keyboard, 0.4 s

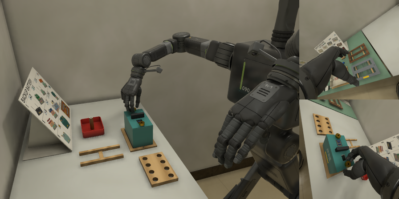R -73 503 997, 0 100 1, -45 1 -89, 33, tips 15 23 124, 24 71 125, 6 70 125, -10 41 66, -22 39 59. L 184 287 395, 0 100 0, 91 0 42, 96, tips 15 12 123, 21 -106 124, 4 -106 125, -13 -107 122, -28 -104 102. Base. Camera 627, 0 42 91, 100 0 0

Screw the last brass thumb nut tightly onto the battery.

R> q39 x1
